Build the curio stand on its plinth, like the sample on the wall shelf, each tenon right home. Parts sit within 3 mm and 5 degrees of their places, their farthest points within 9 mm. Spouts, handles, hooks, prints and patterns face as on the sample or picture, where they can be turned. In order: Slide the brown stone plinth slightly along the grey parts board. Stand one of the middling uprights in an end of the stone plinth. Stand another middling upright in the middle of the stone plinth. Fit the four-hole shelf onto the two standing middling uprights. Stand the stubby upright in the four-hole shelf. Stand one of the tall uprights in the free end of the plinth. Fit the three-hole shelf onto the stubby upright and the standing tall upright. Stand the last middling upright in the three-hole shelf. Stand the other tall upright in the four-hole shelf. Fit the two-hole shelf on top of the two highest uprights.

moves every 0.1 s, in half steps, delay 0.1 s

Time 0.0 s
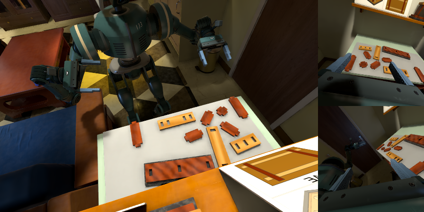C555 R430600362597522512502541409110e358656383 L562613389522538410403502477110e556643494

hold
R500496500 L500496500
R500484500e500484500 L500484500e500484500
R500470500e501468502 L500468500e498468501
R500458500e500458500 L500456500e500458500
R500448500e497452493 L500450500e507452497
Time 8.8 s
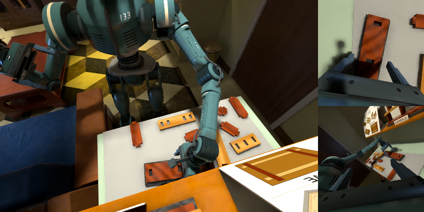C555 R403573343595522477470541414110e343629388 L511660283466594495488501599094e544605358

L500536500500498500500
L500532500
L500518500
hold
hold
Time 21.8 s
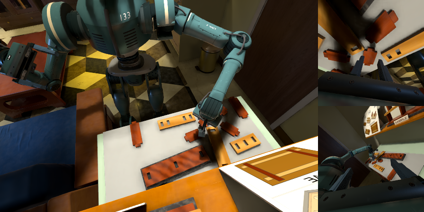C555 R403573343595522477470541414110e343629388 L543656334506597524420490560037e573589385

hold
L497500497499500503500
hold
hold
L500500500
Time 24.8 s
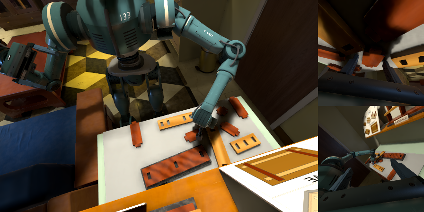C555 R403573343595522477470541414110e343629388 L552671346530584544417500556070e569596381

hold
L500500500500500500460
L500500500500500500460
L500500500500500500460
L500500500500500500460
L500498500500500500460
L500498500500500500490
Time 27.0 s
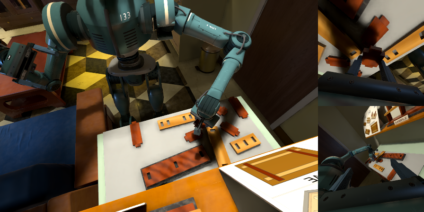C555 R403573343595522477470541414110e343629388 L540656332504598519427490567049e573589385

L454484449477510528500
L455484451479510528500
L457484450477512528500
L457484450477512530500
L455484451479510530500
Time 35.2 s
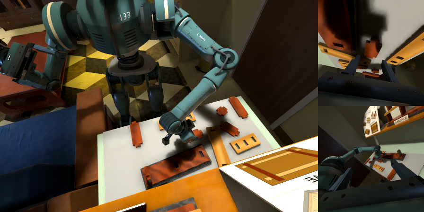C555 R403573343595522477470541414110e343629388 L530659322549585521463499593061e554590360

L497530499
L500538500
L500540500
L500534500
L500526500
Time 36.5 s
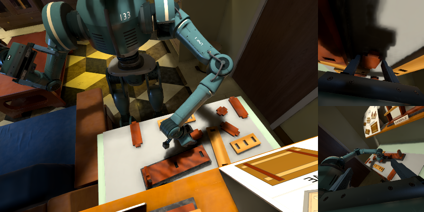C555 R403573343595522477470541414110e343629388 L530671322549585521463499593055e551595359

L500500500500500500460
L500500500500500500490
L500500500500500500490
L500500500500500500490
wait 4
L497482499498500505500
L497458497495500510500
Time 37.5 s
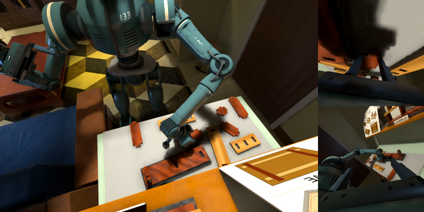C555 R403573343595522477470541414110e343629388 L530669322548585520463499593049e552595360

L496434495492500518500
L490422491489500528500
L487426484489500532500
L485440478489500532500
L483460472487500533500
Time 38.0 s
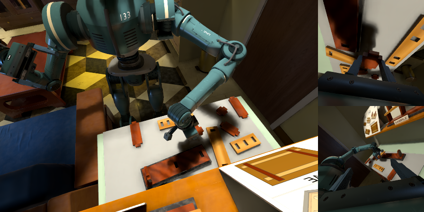C555 R403573343595522477470541414110e343629388 L527650318525596510463500593049e563586367

L481474469487500533500
L481486467488500535500
L480490465488500535500
L480490465487500533500
L481490467487498533500
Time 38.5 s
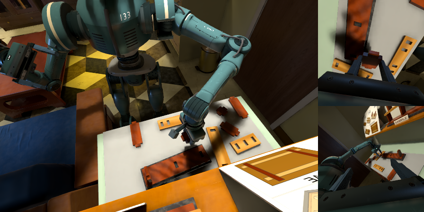C555 R403573343595522477470541414110e343629388 L522645308493600497463500593049e566585372

L479490468487500533500
L481490467487500533500
L481492469487500533500
L481492469488500535500
L481490469488500535500
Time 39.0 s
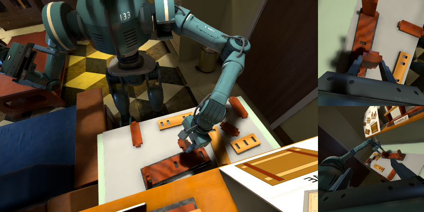C555 R403573343595522477470541414110e343629388 L517643299462591485463500593049e568589375

L481490469487500533500e501512508
L482492471487500533500e500512504
L482492471487500533500e495522504
L482492471487500533500e492526501
L485496472487500533500
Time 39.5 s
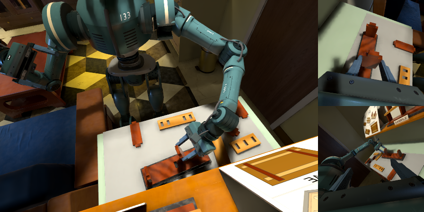C555 R403573343595522477470541414110e343629388 L512640291436572475463500593049e567594376

L488506475488498530500
L491518482489498526500
L494526490492500518500
L496528495496500512500
L497518499
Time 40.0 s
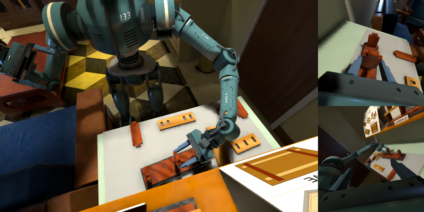C555 R403573343595522477470541414110e343629388 L510645286422555469462500593049e563602376

L498506501499500503500
hold
hold
L501510502
L501520502499502498500
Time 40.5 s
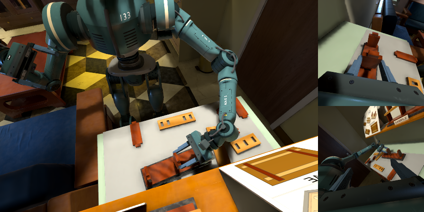C555 R403573343595522477470541414110e343629388 L510647286422554468462500593049e562603376

L501522502
L500520500
L500518500
L500518500
L500514500
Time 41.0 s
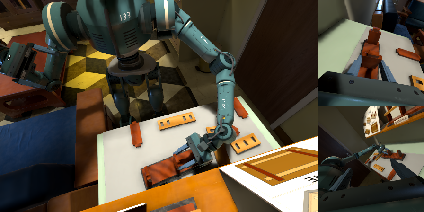C555 R403573343595522477470541414110e343629388 L510652286422554469463501593049e561606376

hold
hold
hold
L501510502
L501516502
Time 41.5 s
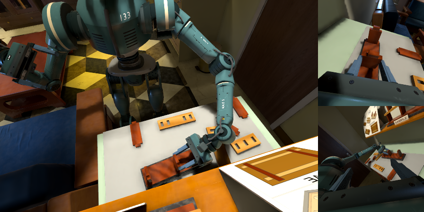C555 R403573343595522477470541414110e343629388 L510653286422554468463501593049e560606376

L501516502
hold
hold
L500510500
L500504500501500497517
hold
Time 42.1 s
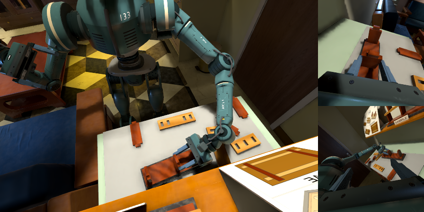C555 R403573343595522477470541414110e343629388 L510653286421553468463501593049e560606376

L500502500
hold
hold
hold
hold
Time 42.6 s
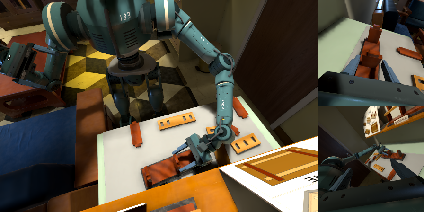C555 R403573343595522477470541414110e343629388 L510653287422554468463501593066e560606376

hold
L500500500
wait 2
L514486508501500497500
L524470518503502492500
L525466546506504483500
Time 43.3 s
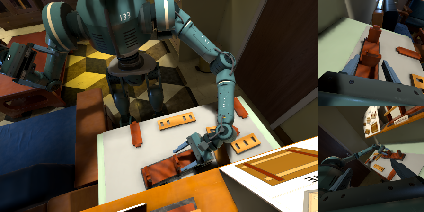C555 R403573343595522477470541414110e343629388 L513650288423556469464501593066e563604378

L518472574509504475500
L504488593510504470500
L488508601511506468512
L483520603512506465500
L483524603510506466500
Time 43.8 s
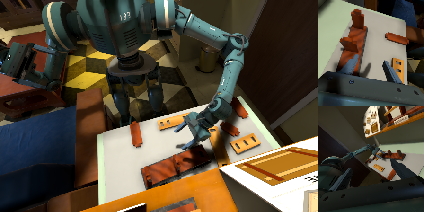C555 R403573343595522477470541414110e343629388 L512649313442579479468502595078e575592391

L483526605511506468500
L484530603512506470500
L486534591512504470500
L489538575509504473500
L493536548506504483500
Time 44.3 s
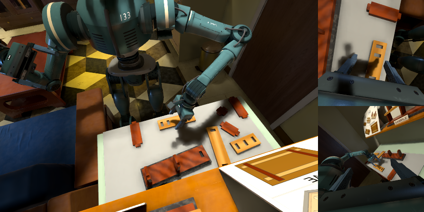C555 R403573343595522477470541414110e343629388 L508658339467594490473501596078e577589396

L498532522505502490500
L501520508
L501508502
hold
hold
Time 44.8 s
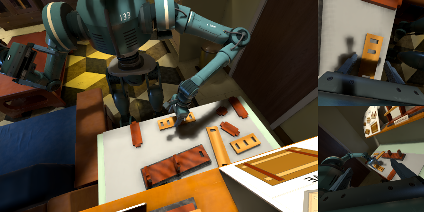C555 R403573343595522477470541414110e343629388 L508663342471595492474500596078e577591396

L497516497
L497534497
L499538498
L499532498
L500518500499500498500
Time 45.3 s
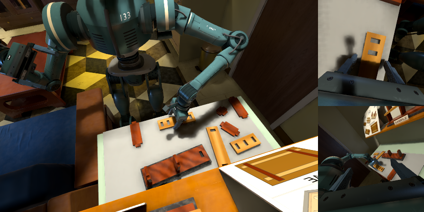C555 R403573343595522477470541414110e343629388 L508670342471595492474500596078e575595394

hold
L500500500
hold
L500500500500500500460
L500500500500500500460
L500500500500500500460
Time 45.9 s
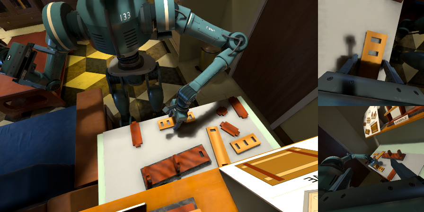C555 R403573343595522477470541414110e343629388 L508671342472596492474500596065e575595394

L500500500500500500460
L500500500500500500460
L500500500500500500490
L500500500500500500490
L500500500500500500490
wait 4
L499480498e503486497
L497458493
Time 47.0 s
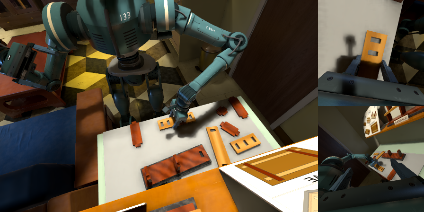C555 R403573343595522477470541414110e343629388 L508670342472596492474500596055e575594394

L493438477500498500500
L489428461500496500500
L483430440500496500500
L477438425500494500500
L475442420500494500500
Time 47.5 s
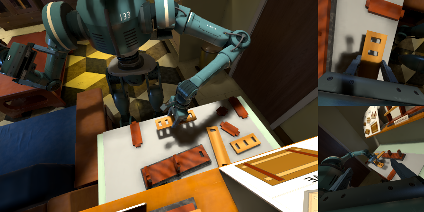C555 R403573343595522477470541414110e343629388 L504653331472595491471500596055e572591385

L476446417500496500500
L475450415500494500500
L475454413
L475460420500496500500
L479468431497494499500
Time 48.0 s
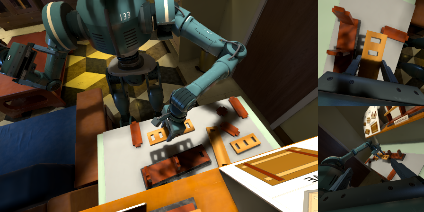C555 R403573343595522477470541414110e343629388 L497639308471595491467499594055e561591367

L485484450
L490500469500498500500
L496504484500498500500
hold
hold
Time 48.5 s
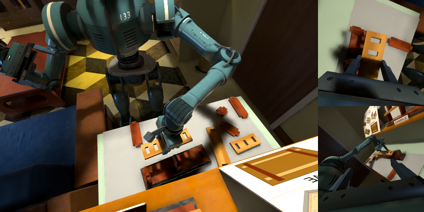C555 R403573343595522477470541414110e343629388 L494637298472595490464499593055e556590362

hold
L500504483
L499506464
L497508454
L496508450
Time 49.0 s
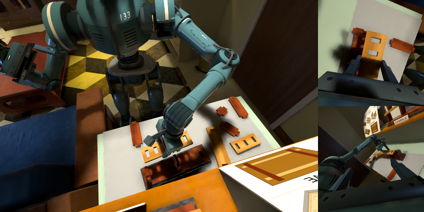C555 R403573343595522477470541414110e343629388 L494637293472595490464499593055e552590358

L495508448
L496510452
L500514466
L499516481
L500516494
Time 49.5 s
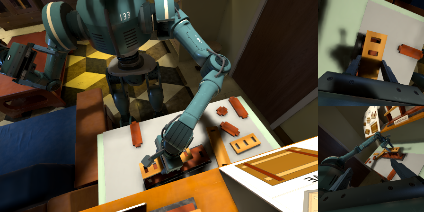C555 R403573343595522477470541414110e343629388 L493641281471595489464499593055e544591352

L500516500
L500518500
L500520500
L503518501
hold
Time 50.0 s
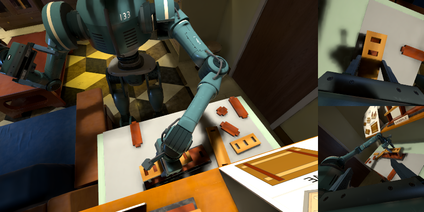C555 R403573343595522477470541414110e343629388 L493644281471595489464500593056e543592352

hold
L501514502
L501518502
L501522502
L501522502
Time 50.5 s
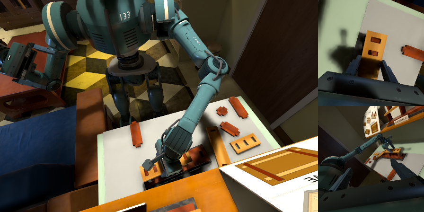C555 R403573343595522477470541414110e343629388 L493646280471595489464500593056e543593353

hold
hold
hold
L503510501
L503506501502500499517
L501504502
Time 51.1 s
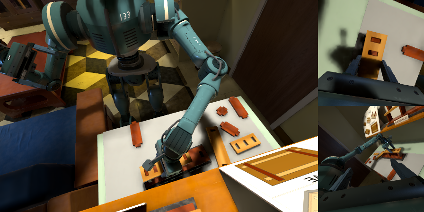C555 R403573343595522477470541414110e343629388 L493646280471595489464500593059e543593352

hold
hold
hold
hold
L508482503501500497500
L517462511502498495500
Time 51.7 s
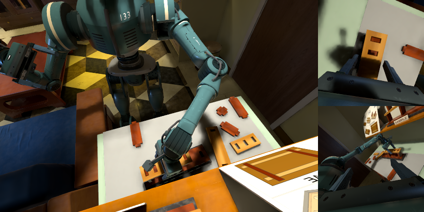C555 R403573343595522477470541414110e343629388 L493646281472595490464499593072e543592352

L537456528505496490500
L557462546509494484500
L571480560510494481500
L578500568512494480500
L580510572512492480500
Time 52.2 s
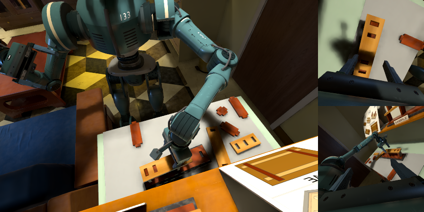C555 R403573343595522477470541414110e343629388 L507637292485599495459499591072e555587360

L579514574512492480500
L579516574512492480500
L580518572514492480500
L580518572514494480500
L577518571512494480500
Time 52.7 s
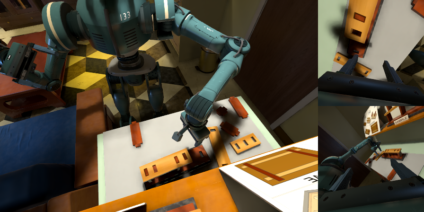C555 R403573343595522477470541414110e343629388 L529641313504600506452497588072e568585374

L577520571512492480500
L577522571512492480500
L577524571512492480500
L575524571512492480500
L575524570511494483500
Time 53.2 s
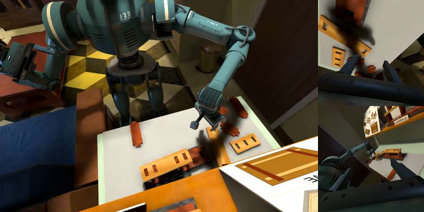C555 R403573343595522477470541414110e343629388 L550647333522596517445497584072e576583388

L575526570511494483500
L575528570512492480500
L572530568512492480500
L565532561511494483500
L555534552509496484500
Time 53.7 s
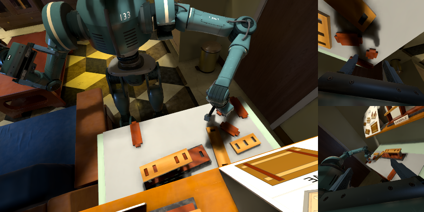C555 R403573343595522477470541414110e343629388 L571655352536588529440499580072e580581401

L536532531506496489500
L516530513502498495500
L504518505501500497500
hold
hold
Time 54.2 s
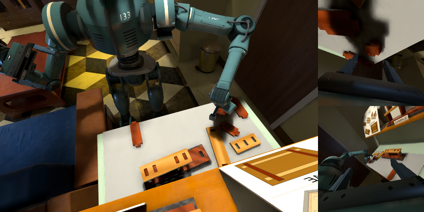C555 R403573343595522477470541414110e343629388 L578662359542584533438500578072e580582402

hold
L499512498500498500500
L497522499e497502488
L497528499
L499528498
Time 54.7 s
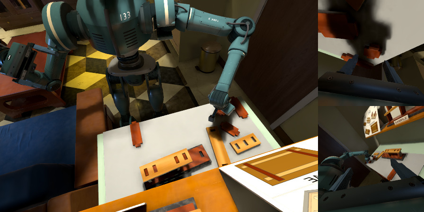C555 R403573343595522477470541414110e343629388 L577666358542584534437500578072e579583400

L500526500
L500520500
L500512500498500501500
hold
hold
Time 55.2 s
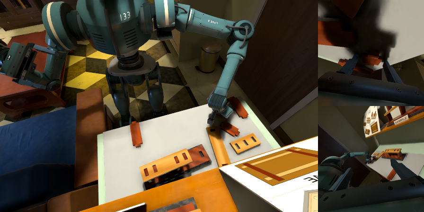C555 R403573343595522477470541414110e343629388 L577670358542585533437500578072e579585398

hold
L500500500500500500460
L500500500500500500460
L500500500500500500460
L500500500500500500460
L500500500500500500460
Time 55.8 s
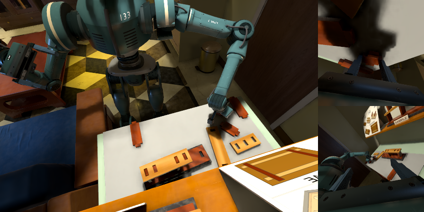C555 R403573343595522477470541414110e343629388 L577670358542585533437500578049e579585398

L500500500500500500490
L500500500500500500490
L500500500500500500490
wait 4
R514508486500500504460 L497480497497500503500
R531516471499500509460 L493458492495502509500
R550524452501502514460 L481446479490504519500
R562532439501502519460 L469444465487504527500
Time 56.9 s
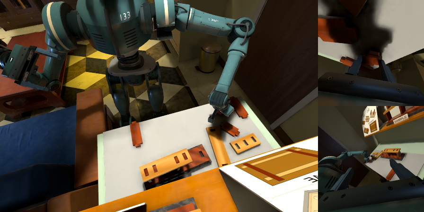C555 R408576339594526477468539414096e342626383 L576664357538587530438500579049e580581402

R570536432502502521460 L459450451484504530500
R572538431502502521460e513472430 L452462444482506531500
R572540431500502522460e529478426 L449470441482506531500
R574542430500502522460e540480426 L449472441483506533500
R574542430500504522460e550482429 L450472442483506533500
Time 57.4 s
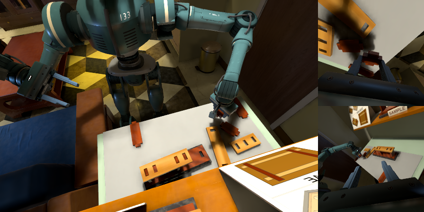C555 R427586320586545477460533415051e347619364 L563653342512598513443496582049e580578402

R573542433501504523460 L450470442483506533500
R571546436501502523462 L447470441482506531500
R572548437501502523500 L450472442482504531500
R573552439499502526500 L450474442483504533500
R574554441499502526500 L450472442483506533500
